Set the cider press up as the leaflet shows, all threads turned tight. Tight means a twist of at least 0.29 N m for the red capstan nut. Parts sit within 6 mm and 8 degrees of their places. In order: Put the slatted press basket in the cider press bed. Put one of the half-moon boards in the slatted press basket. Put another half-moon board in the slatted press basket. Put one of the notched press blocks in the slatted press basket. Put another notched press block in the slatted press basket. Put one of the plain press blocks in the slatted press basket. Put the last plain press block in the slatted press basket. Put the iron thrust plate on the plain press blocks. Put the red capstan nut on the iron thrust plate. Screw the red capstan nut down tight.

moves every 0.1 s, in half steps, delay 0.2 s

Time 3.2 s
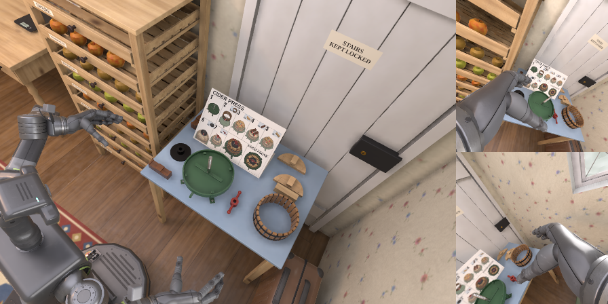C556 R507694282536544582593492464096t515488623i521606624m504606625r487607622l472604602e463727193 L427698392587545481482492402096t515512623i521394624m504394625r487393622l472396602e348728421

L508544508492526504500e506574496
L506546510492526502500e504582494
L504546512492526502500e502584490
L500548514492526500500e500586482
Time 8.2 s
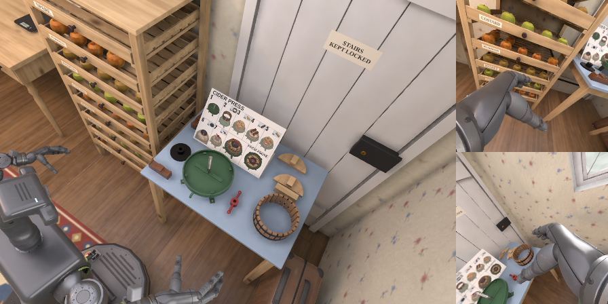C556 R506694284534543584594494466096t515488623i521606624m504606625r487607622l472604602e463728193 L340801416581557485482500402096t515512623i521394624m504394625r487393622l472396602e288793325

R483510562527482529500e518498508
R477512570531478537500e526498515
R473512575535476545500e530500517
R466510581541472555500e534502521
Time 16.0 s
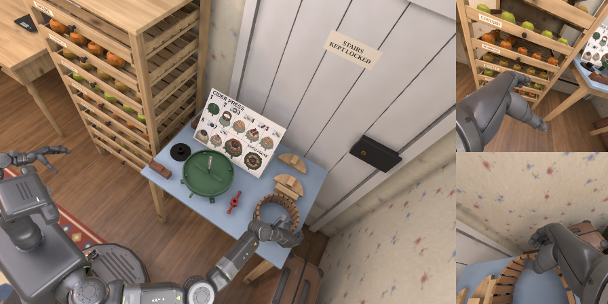C556 R609776339556554563565518426034t515522624i521571625m504571625r488571622l473574609e509753274 L340801416581557485482500402096t515512623i521394624m504394625r487393622l472396602e288793325

hold
R500518502500498498500
R500540504t500501500r500499500l500499500
R500560504i500499500m500499500e496518506
R500560504
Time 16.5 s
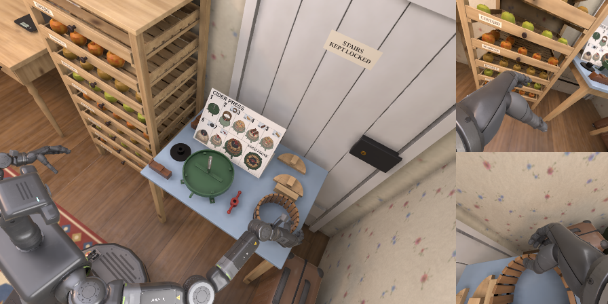C556 R609776339556554563566517426034t515522624i521571625m504571625r488571622l473574609e509753274 L340801416581557485482500402096t515512623i521394624m504394625r487393622l472396602e288793325

R500554502
R498540500
R498520500
hold
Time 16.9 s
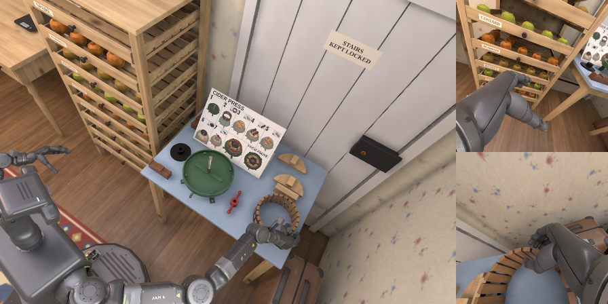C556 R610788340556554563566517427032t515523624i521570625m504570625r488570622l473573609e508757276 L340801416581557485482500402096t515512623i521394624m504394625r487393622l472396602e288793325

hold
R500498498t500503500i500497500m500497500r500497500l500498500
Rt500505500i500495500m500495500r500495500l500496500
Ri500495500m500495500r500495500l500496500
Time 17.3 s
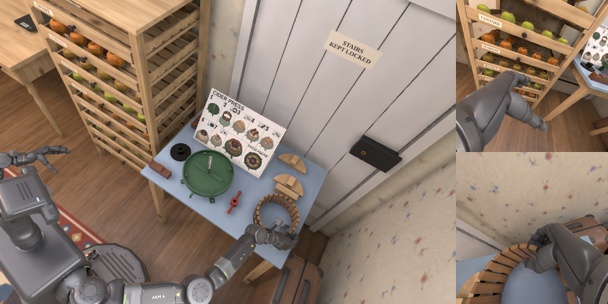C556 R609791340556553563566517427032t515523624i521570625m504570625r488570622l473573609e507758276 L340801416581557485482500402096t515512623i521394624m504394625r487393622l472396602e288793325

Rt500504500i500495500m500495500r500495500l500495500
Rt500504500i500495500m500495500r500495500l500495500
Rt500504500i500495500m500495500r500495500l500495500
Rt500504500i500495500m500495500r500495500l500494500
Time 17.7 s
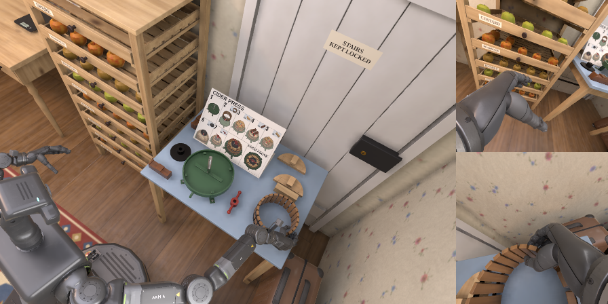C556 R610791340556553563566517427021t515528624i521564625m504564625r488564622l472568609e507758276 L340801416581557485482500402096t515512623i521394624m504394625r487393622l472396602e288793325

Rt500504500i500495500m500500499r500494500l500494500
Rt500504500i500495500m500501499r500500499l500494500
Rt499499500i500494500r500501499l500494500
Rt499501499i500499499r500498499
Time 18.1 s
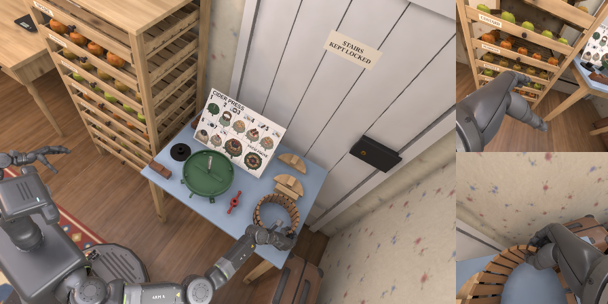C556 R610791340556554563566517427012t516533624i521558626m504561625r487560622l472561610e507758276 L340801416581557485482500402096t515512623i521394624m504394625r487393622l472396602e288793325

Rt501516494i499491496m500495499r500498499
Rt504533485i499484492m500491497r500496499l501498499
Rt505536482i499481491m500490496r501495498
Rt506537480i499479490m501491496l501497499
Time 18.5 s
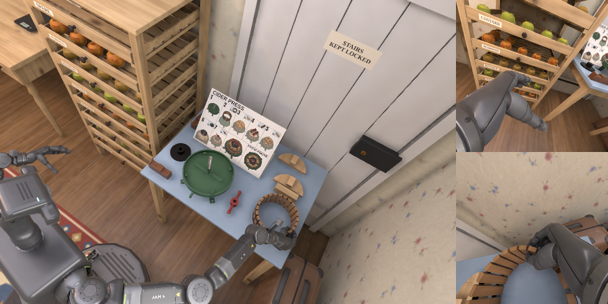C556 R610791340556554563566517427008t515535623i521556625m504560625r487560621l472557610e507758276 L340801416581557485482500402096t515512623i521394624m504394625r487393622l472396602e288793325

Rt506538479i499478489m501490496r501494498
hold
Ri500478489l502497499
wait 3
R500476500
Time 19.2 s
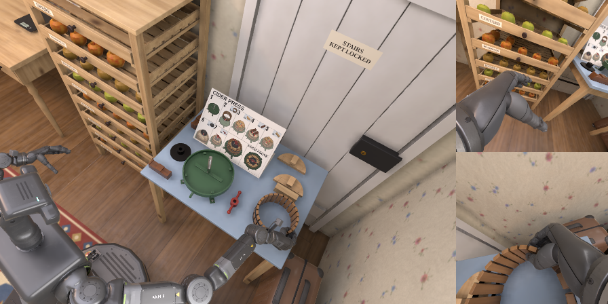C556 R609791340556554563566516427005t515537623i521556625m504559624r488559621l472556609e507758276 L340801416581557485482500402096t515512623i521394624m504394625r487393622l472396602e288793325

R500454500
R494426506
R482414512
R463400525t508538479m500490495e508466488
R449390537e508464494
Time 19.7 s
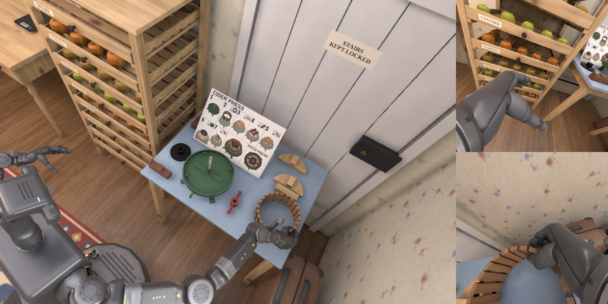C556 R610785340557554562566516426006t514537623i521555625m505559625r488560621l472556609e508756275 L340801416581557485482500402096t515512623i521394624m504394625r487393622l472396602e288793325

R435388549e506464506
R427394557504498502500e504472516
R421400562504496502500e502470524
R417408564502492502500e501472528
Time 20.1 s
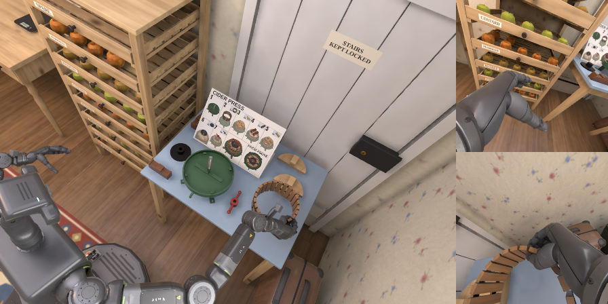C556 R601766346557554562566516426006t514537623i521555625m504559625r488560621l472556609e509750274 L340801416581557485482500402096t515512623i521394624m504394625r487393622l472396602e288793325

R413414568502486502500e499472526
R413422568502478502500t509538479i499479490l501497499e500476524
R411424570504474500500e498478522
R409432570504472502500e497476528
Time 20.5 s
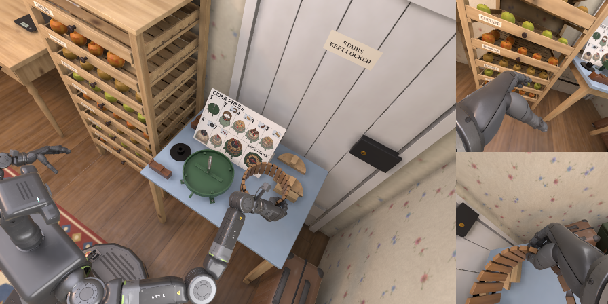C556 R586749359553554565569517430006t514537623i521555625m504559625r488560621l472556609e510745279 L340801416581557485482500402096t515512623i521394624m504394625r487393622l472396602e288793325

R404440576502472502500
R402448576502472502500
R398458580502472502500
R398470580502472502500e487490544
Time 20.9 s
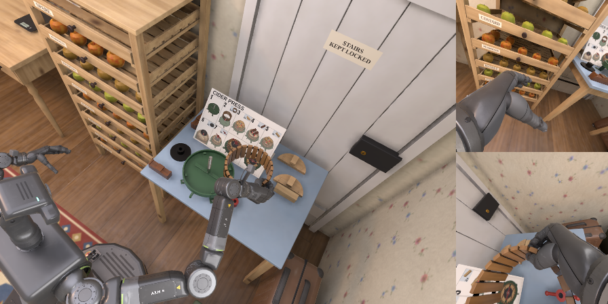C556 R568736373541553574580517443006t514537623i519556625m504559625r488559621l472556609e509740284 L340801416581557485482500402096t515512623i521394624m504394625r487393622l472396602e288793325

R398494580502474502500e487496540
R405518574502474502500
R423552561502478502500
R447576543502480502500
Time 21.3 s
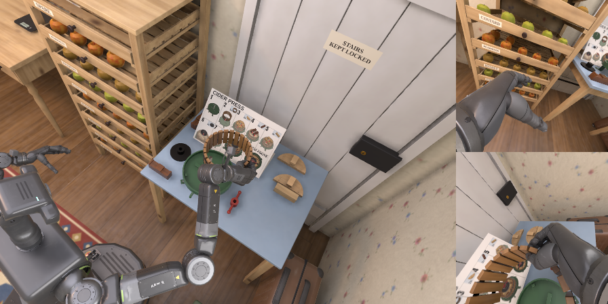C556 R549731390527553580589517458006t514537623i519556625m504559625r488559621l472556609e507739293 L340801417581557485482500402096t515512623i521394624m504394625r487393622l472396602e288793325

R474594519t510537479
R490598504e498550480
R500596498e498546478
R500592498e496544482
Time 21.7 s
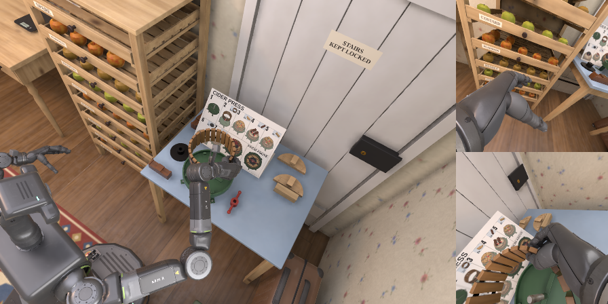C556 R537744400517553583594517470006t514537623i519556625m504559625r488559621l472556609e505747296 L340801417581557485482500402096t515512623i521394624m504394625r487393622l472396602e288793325

R498578498e496540486
R498560498502500504500e496530488
R500532498
hold
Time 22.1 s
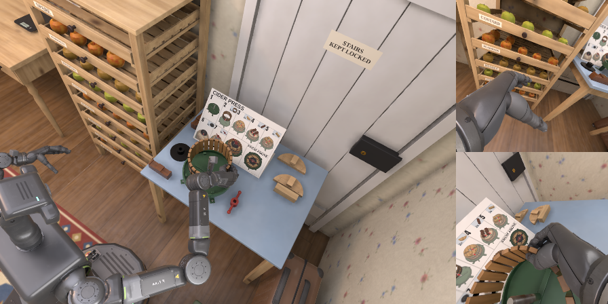C556 R536763400517553583594517470006t514537623i519555625m504559625r488559621l472556609e504755292 L340801417581557485482500402096t515512623i521394624m504394625r487393622l472396602e288793325

hold
hold
hold
Rt511537479m501489494l501498499
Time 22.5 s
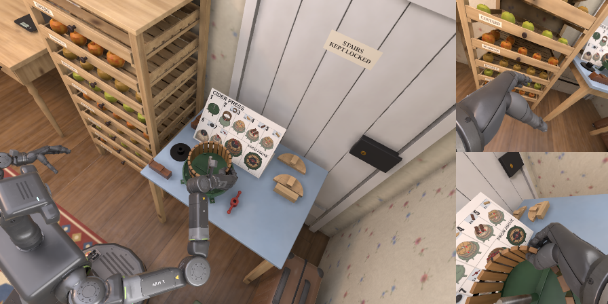C556 R537767400516553584594518470006t514537623i519556625m504559625r488559621l472556609e504757292 L340801417581557485482500402096t515512623i521394624m504394625r487393622l472396602e288793325

R500496496
R500494494
hold
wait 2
R500500496496500506500
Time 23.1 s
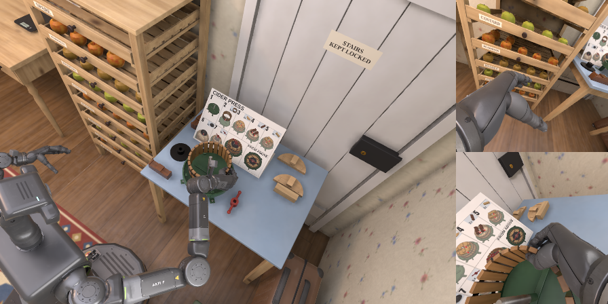C556 R537767400516553583594518470006t515536623i519556625m505559624r488559621l472555609e504757291 L340801417581557485482500402096t515512623i521394624m504394625r487393622l472396602e288793325

R500506494492500510500
R500514494
R500522496
R500524498
R500518498
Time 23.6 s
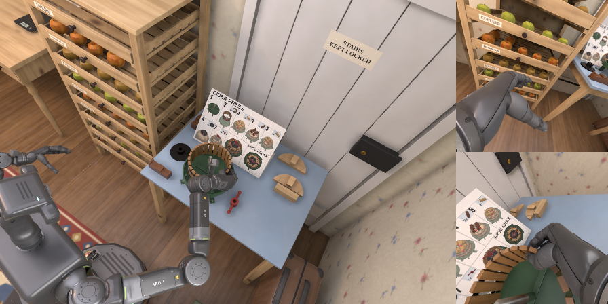C556 R537769399514556581593520470006t515536623i519556625m505559624r488559621l472555609e504757292 L340801417581557485482500402096t515512623i521394624m504394625r487393622l472396602e288793325

R500514498
R500514496
R500514496
R500512496
